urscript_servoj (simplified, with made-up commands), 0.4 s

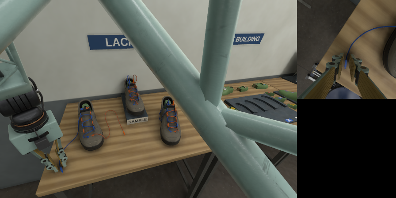R joints -33 48 99 -1 32 7, 708 434 25, 0 0 -100, 45 -89 0, 18. Torso joints 162. Camera 305 176 585, 79 -25 -56, -28 -96 3
servoj([-0.5713, 0.8461, 1.7323, -0.0093, 0.5630, 0.1150])
rq_move(229)
set_torso([0.162])

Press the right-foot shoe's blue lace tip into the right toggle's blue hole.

servoj([-0.5710, 0.8512, 1.7322, -0.0083, 0.5583, 0.1138])
rq_move(255)
